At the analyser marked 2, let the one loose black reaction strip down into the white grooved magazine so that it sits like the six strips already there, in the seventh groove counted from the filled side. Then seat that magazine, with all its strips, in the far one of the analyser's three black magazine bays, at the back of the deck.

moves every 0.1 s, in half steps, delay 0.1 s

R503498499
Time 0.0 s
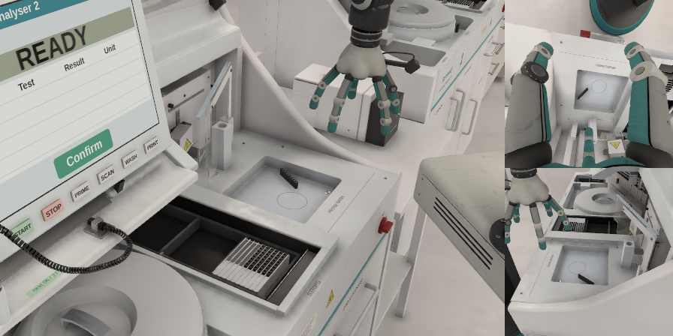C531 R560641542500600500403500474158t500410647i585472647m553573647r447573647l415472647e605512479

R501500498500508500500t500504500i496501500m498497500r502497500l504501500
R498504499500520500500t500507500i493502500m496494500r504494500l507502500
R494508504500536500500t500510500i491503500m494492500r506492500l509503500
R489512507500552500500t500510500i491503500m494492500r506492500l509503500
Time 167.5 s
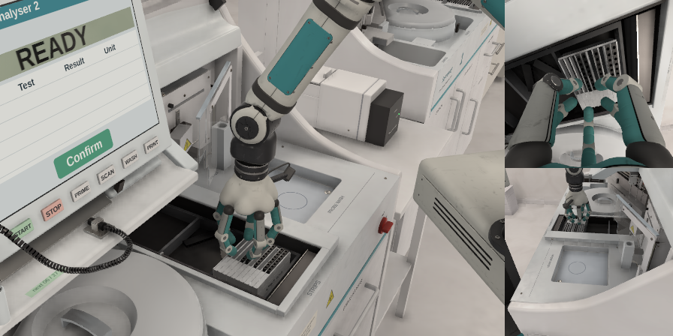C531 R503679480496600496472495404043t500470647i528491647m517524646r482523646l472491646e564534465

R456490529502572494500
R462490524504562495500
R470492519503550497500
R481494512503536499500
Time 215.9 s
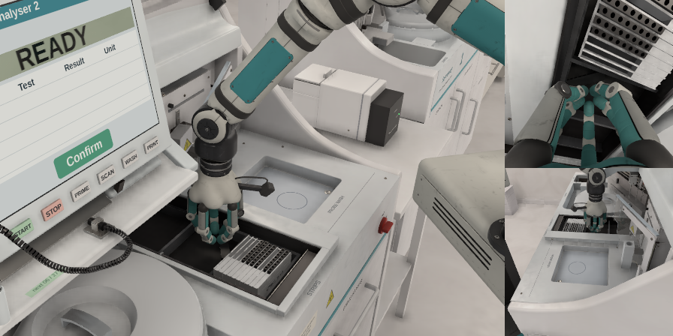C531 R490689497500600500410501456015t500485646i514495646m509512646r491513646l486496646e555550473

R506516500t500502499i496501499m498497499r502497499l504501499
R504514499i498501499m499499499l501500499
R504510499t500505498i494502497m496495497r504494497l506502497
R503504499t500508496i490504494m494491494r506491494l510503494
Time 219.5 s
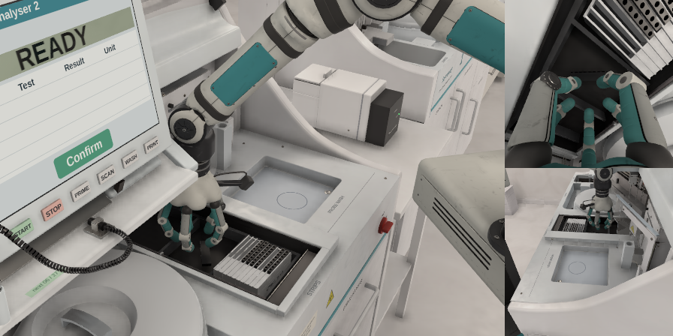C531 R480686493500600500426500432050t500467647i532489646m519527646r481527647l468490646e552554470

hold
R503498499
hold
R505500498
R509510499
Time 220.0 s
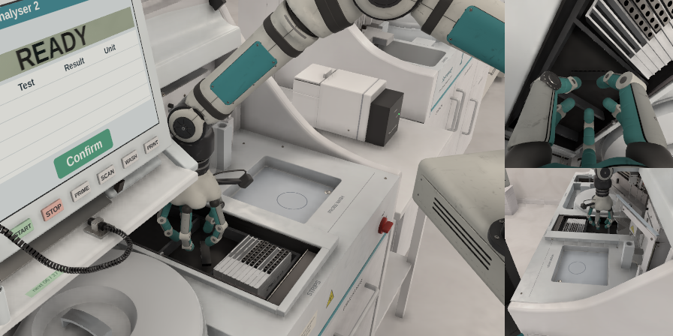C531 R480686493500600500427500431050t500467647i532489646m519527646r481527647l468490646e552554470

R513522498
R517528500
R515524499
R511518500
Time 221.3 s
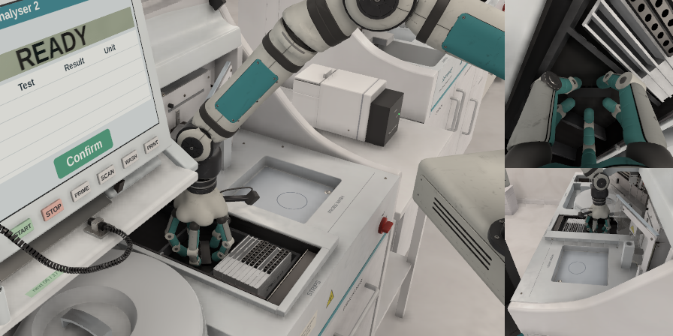C531 R483695493500600500427500431047t500469647i531490646m519526646r481526647l469490646e550558471

Rt500506500i496501500m497496500r503496500l504501500
Rt500505500i496501500m497496500r503496500l504501500
Rt500501500i496501500m497496500r503496500l505501500
Ri496501500m497496500r503496500l505501500
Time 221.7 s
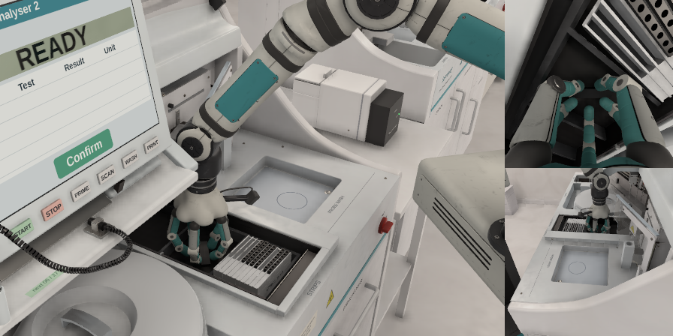C531 R483695493500600500427500431036t500475647i526491646m515522647r485521647l473492647e550558471

Rt500499499i496501500m497495500r503496500l506501500
Ri501500500m497495500r503496500l506501500
Ri501500500m497495500r503495500l506501500
Rm497494500r503495500l507501500
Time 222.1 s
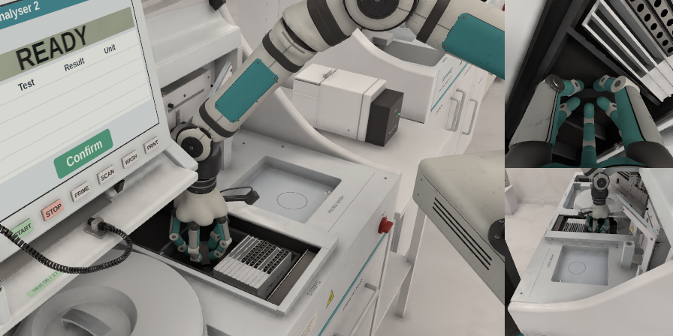C531 R483695493500600500427500431030t500473647i525491647m512518647r488517647l477494647e550558471

Rm497494499r503495500l507501499
Rm497493499r503495500l508501499
Rm496493499r504495500l508501499
Rr504495499l507501499
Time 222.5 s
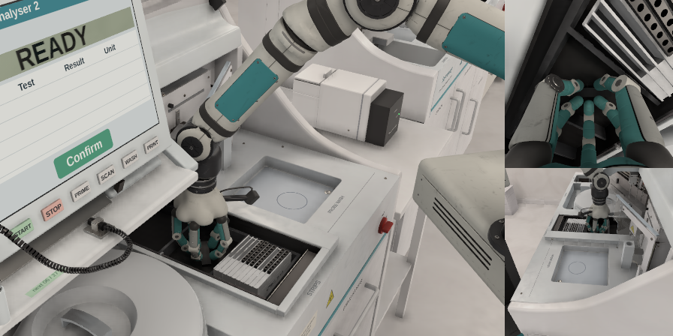C531 R483695493500600500427500431023t500473647i526490647m509514648r491511647l483496648e550558471

Rm497493499r504495500l508501499
Rm496493499r504494501l508501499
Rm496492500r505494502l508501499
Rm495491500l510502500
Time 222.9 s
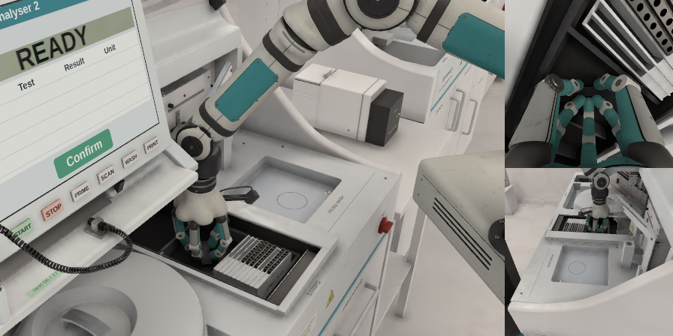C531 R483695493500600500427500431017t500472647i527490647m507511649r494507649l487497649e550558471

Rt500503499i495503498m494492497r504494496l510503497
Rt500506498i490505496m492490491r508490493l512504492
Rt500508497i488505495m492489489r509488492l514505489
Rl513505490
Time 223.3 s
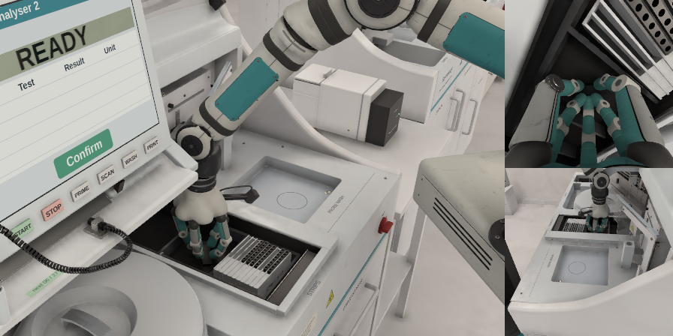C531 R483694493500600500427500431013t500473646i526490647m506508650r495505650l489496650e550558471

hold
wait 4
R503496499
R504488499
R504478499
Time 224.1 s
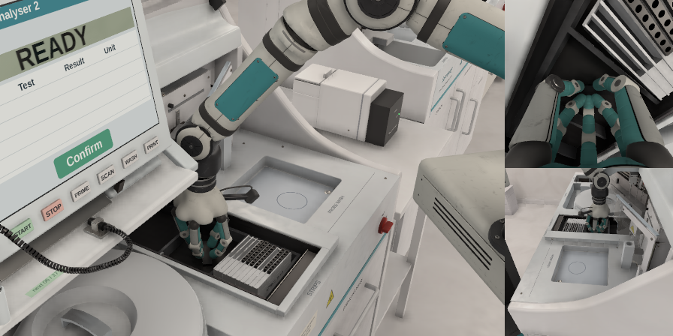C531 R483694493500600500427501432012t500474646i525489647m506509648r496504649l489496648e550558471

R504468501
R504466501
R504466501
R504478501
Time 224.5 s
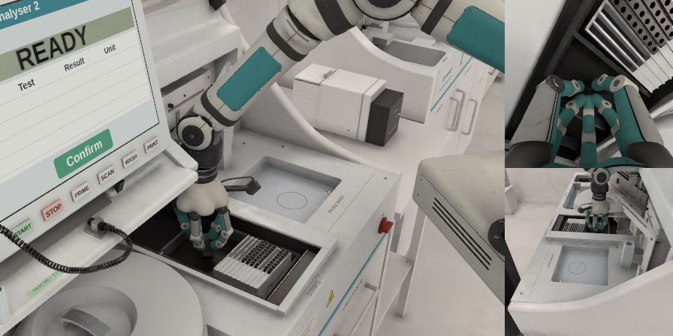C531 R483689494500600500427500431012t500474646i524489647m507509648r497504649l489496648e552553471

hold
hold
hold
R508482501500508500500
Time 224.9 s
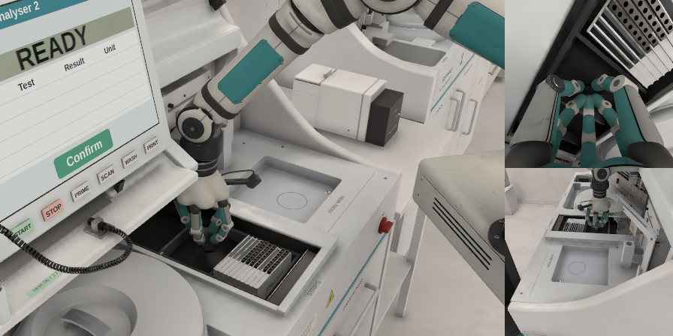C531 R483686494500600500427500431012t500474646i523489647m507508648r497504649l489496648e553552471

R514464507500520500500
R524456515500532500500
R536460525500540500500
R552476540500548500500
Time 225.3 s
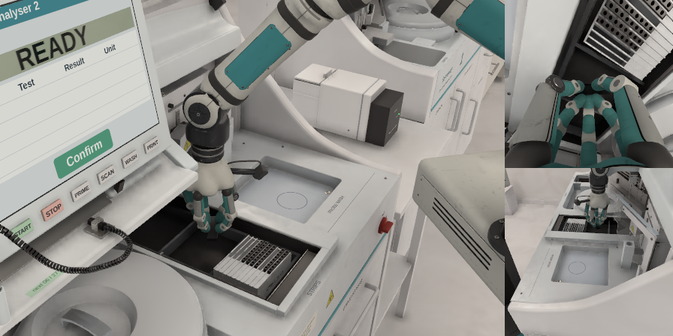C531 R487679497500600500416500446012t500474646i523489647m507508648r497504649l489496648e556547471

R562490552500556500500
R567498556500560500500
R569498557500560500500
R571498557500560500500
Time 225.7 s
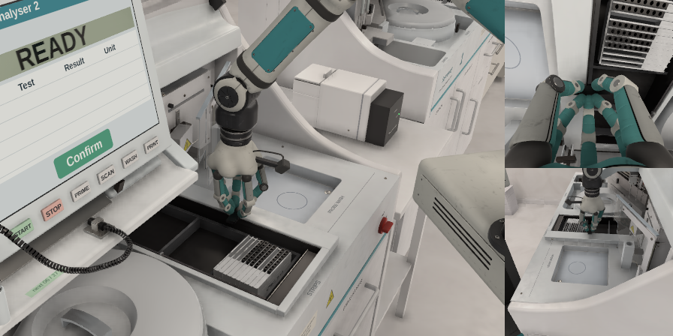C531 R500677508500600500401500487012t500474646i524489647m507509648r497504649l489496648e563540477

R569498557500560500500
R568498558501560498500
R568500560501558498500
R566502560500556500500
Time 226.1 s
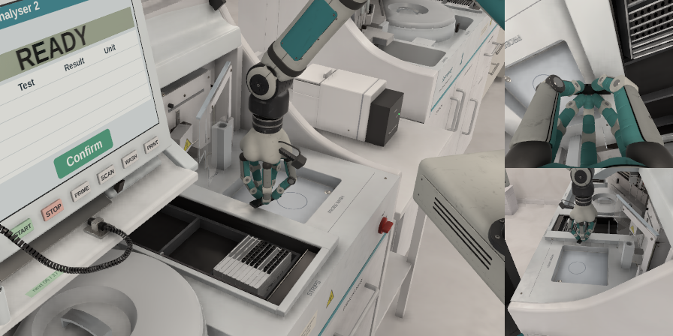C531 R515677522500600500406500533012t500474646i524488647m507509648r497504649l489496648e570537484

R563504561500554500500
R562506565501552498500
R562510565501552498500
R560510564502552501500
